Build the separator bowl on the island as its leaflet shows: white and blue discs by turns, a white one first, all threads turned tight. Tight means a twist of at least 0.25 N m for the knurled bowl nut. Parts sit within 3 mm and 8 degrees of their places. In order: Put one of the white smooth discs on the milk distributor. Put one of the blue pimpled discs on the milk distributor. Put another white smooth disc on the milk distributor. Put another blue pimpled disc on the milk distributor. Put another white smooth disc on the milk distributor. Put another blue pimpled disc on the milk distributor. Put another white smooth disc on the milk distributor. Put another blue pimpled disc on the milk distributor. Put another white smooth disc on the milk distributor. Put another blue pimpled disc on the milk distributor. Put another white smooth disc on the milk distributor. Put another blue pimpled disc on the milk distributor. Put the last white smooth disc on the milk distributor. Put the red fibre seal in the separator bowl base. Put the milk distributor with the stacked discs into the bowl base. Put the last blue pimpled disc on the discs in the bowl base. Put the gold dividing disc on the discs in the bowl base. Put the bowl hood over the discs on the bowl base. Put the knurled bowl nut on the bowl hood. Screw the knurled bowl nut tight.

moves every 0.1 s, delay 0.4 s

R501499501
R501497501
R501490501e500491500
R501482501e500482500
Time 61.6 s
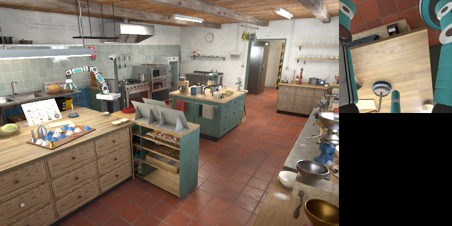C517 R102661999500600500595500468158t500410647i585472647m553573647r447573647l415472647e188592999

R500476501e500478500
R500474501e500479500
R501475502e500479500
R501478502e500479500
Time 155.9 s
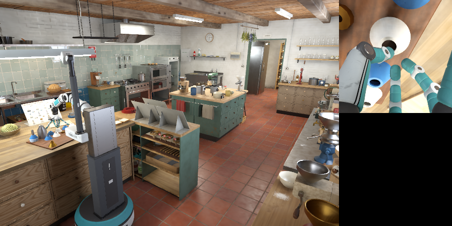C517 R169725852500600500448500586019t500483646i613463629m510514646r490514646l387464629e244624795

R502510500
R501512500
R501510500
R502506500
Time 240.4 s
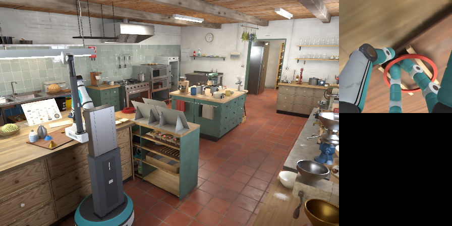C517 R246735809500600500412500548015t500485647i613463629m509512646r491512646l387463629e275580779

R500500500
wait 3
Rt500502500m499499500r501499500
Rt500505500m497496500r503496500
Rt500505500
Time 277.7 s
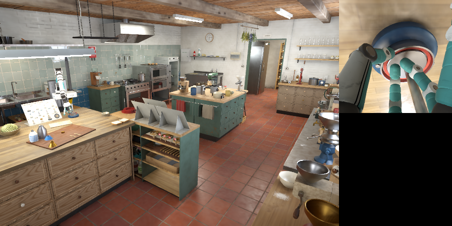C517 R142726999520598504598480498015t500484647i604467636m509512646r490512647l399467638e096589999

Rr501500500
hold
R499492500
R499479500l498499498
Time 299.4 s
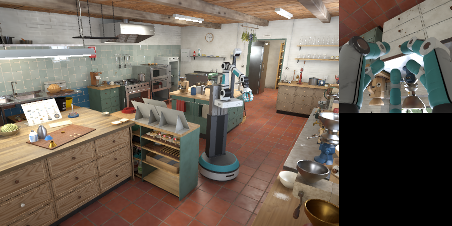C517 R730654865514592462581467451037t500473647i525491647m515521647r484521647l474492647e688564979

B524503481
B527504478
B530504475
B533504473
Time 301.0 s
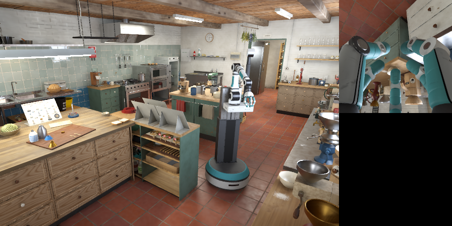C517 R711654804501592460562468428037t500473647i525491647m515522647r484521647l474492647e706564925

B558507453
B559506453
B560506452
B560507451
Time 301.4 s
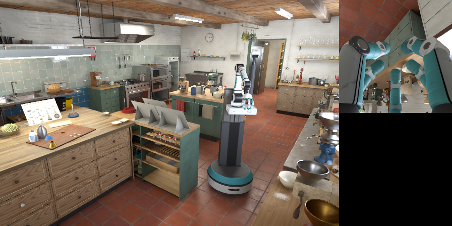C517 R696654780496592460551467420037t500473647i525491647m515522647r484521647l474492647e708564901

B560507451
B559507452
B559507453
B558506453
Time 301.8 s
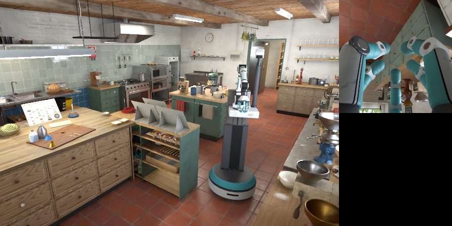C517 R677654756490592461539468414037t500473647i525491647m515522647r484521647l474492647e707564875

B558506453
B557506454
B555506455
B553506456
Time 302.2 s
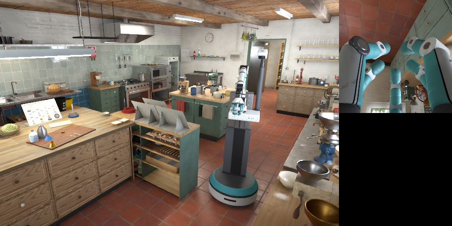C517 R655654736484592463526468409037t500473647i525491647m515522647r484521647l474492647e702564848

B552507458
B551507459
B549506461
B546505463
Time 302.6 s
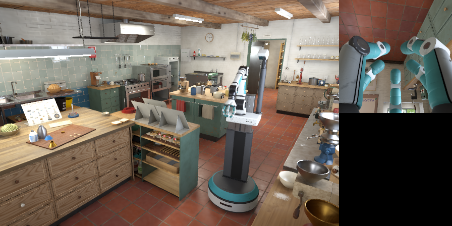C517 R630654720479592466512468406037t500473647i525491647m515522647r484521647l474492647e693564825

B544505464
B542505466
B539505468
B536505470
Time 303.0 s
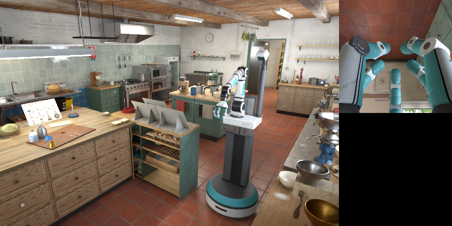C517 R607654708475592469500468405037t500473647i525491647m515522647r484521647l474492647e683564804

B533505473
B530504476
B527504478
B525503480
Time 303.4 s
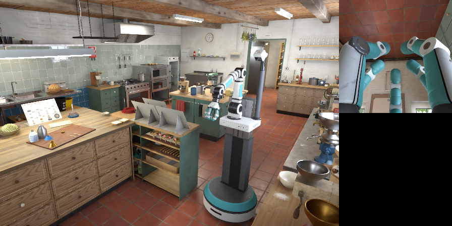C517 R587654702472592471490468406037t500473647i525491647m515522647r484521647l474492647e672564789

B521503483
B517503486
B514502488
B511501491
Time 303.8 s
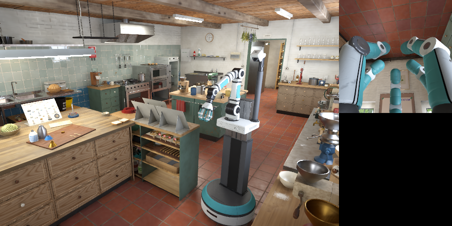C517 R571654698470592474483468407037t500473647i525491647m515522647r484521647l474492647e664564778

B508501494
hold
hold
hold
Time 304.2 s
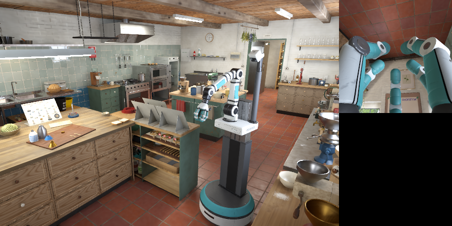C517 R562654696468592475478468408037t500473647i525491647m515522647r484521647l474492647e658564772

hold
hold
hold
B501500500
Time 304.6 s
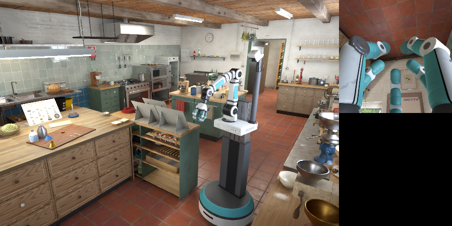C517 R560654696468592476477468408037t500473647i525491647m515522647r484521647l474492647e656564771

B504501498
B507502496
B511503495
B516505493
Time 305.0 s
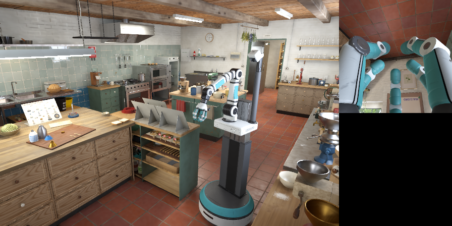C517 R560654696468592475478468408037t500473647i525491647m515522647r484521647l474492647e656564771

B520506491
B523507490
B526507488
B530508486
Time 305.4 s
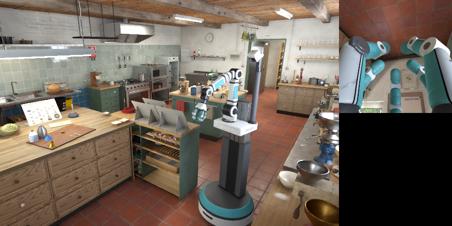C517 R558653695468591476477467408037t500473647i525491647m515521647r484521647l474492647e655564768

B533509485
B536510484
B539511482
B543512480
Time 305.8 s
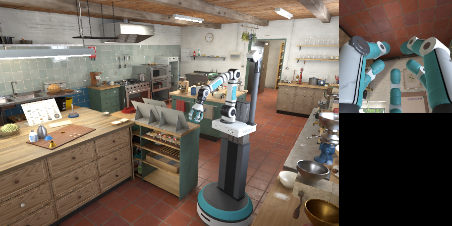C517 R549654690467592477474467409037t500473647i525491647m515522647r484521647l474492647e648564760

B545513479
B547513478
B550513477
B552514476
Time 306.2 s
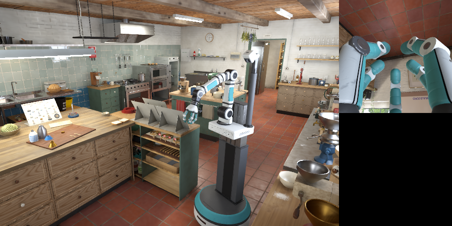C517 R535654682466592478469467411037t500473647i525491647m515522647r484521647l474492647e638564748

B554515476
B555515475
B557515474
B558516473
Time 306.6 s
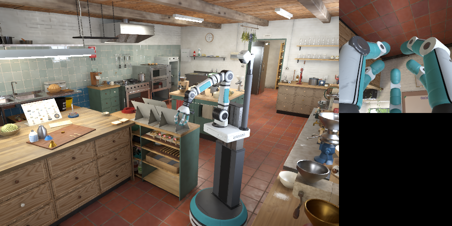C517 R516653674465592481463467413037t500473647i525491647m515521647r484521647l474492647e622564732

B558516473
B559516473
B560516473
B559516473
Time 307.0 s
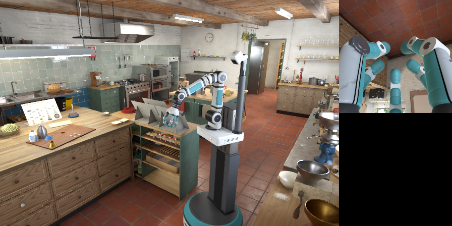C517 R492654665463592484456468416037t500473647i525491647m515522647r484521647l474492647e604564715

B559516473
B559516473
B558515474
B557515474
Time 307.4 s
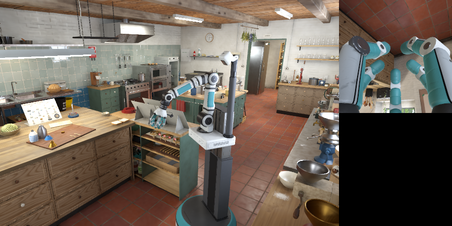C517 R467654658462592487449468420037t500473647i525491647m515522647r484521647l474492647e582564698

B556515474
B554515475
B552514476
B550514477
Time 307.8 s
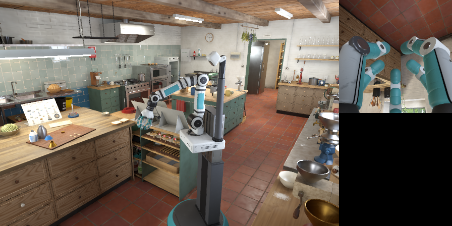C517 R441654653461592490443468424037t500473647i525491647m515522647r484521647l474492647e559564684

B548513478
B546513479
B543512480
B540511482
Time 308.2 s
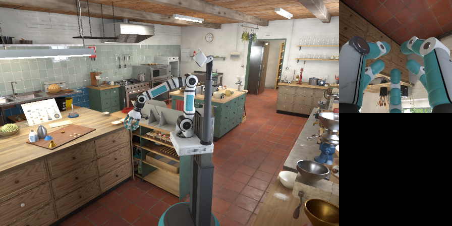C517 R417654651460592493437468429037t500473647i525491647m515522647r484521647l474492647e537564672

B537510483
B534509484
B531509486
B527508488
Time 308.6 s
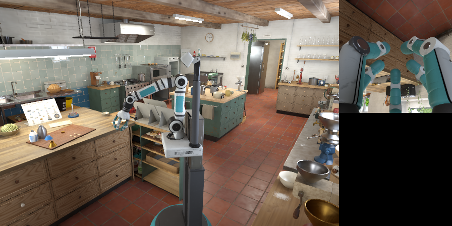C517 R396654650460592496433468433037t500473647i525491647m515522647r484521647l474492647e517564664

B524507489
B520506491
B516505493
B512503494
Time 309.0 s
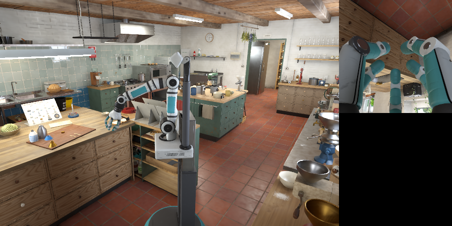C517 R381654651460592498430468437037t500473647i525491647m515522647r484521647l474492647e502564658

B509502496
B505501498
hold
B503501498
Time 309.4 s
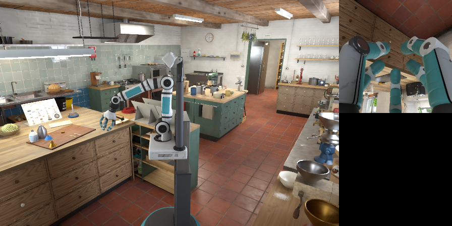C517 R371654651460592499428468439037t500473647i525491647m515522647r484521647l474492647e494564655

B507502497
B511504495
B515505493
B519506492
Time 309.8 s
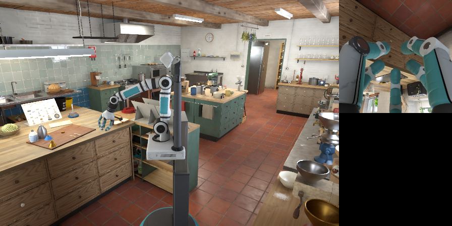C517 R369654652460592499427468440037t500473647i525491647m515522647r484521647l474492647e491564655

B522506490
B526507488
B529508487
B532510486
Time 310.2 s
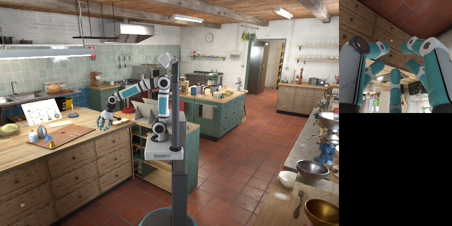C517 R365653652460591500426467441037t500473647i525491647m515522647r484521647l474492647e486564653

B536511484
B539511482
B542511481
B545512480
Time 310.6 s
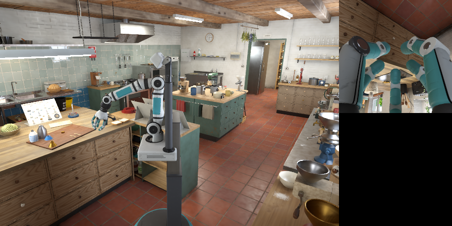C517 R354654654460592501424467443037t500473647i525491647m515522647r484521647l474492647e475564650

B547513479
B549514478
B551515477
B553515476
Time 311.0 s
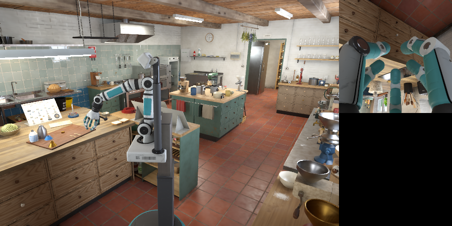C517 R337654656460592503421467447037t500473647i525491647m515522647r484521647l474492647e458564646

B555515475
B556515474
B557516474
B558516474
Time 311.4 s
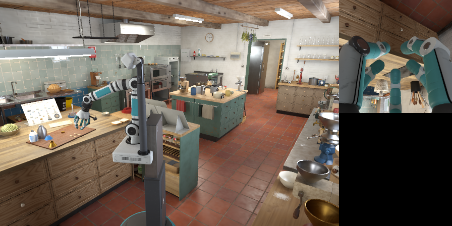C517 R315654661460592506418467453037t500473647i525491647m515522647r484521647l474492647e436564642

B559516473
B559516473
B559516474
B559516474
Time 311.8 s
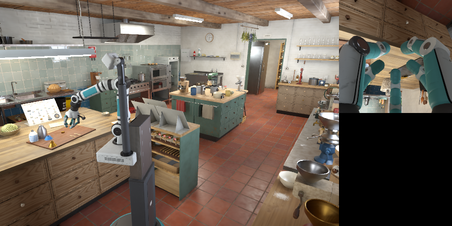C517 R291654668461592509414468460037t500473647i525491647m515522647r484521647l474492647e410564640

B559516473
B558516473
B557516474
B556516475
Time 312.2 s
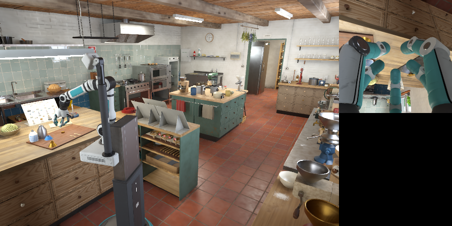C517 R267654677462592512411468467037t500473647i525491647m515522647r484521647l474492647e383564640

B554515476
B552515477
B551514477
B549513478
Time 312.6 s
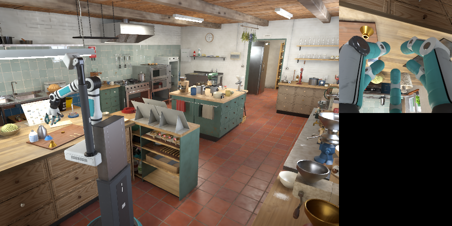C517 R243654689463592516409468474037t500473647i525491647m515522647r484521647l474492647e356564642

B546513479
B543513480
B541512482
B538510483
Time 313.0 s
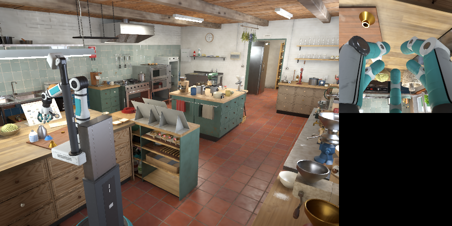C517 R223654701464592518407468481037t500473647i525491647m515522647r484521647l474492647e332564646

B535509484
B531509486
B528509487
B525507489
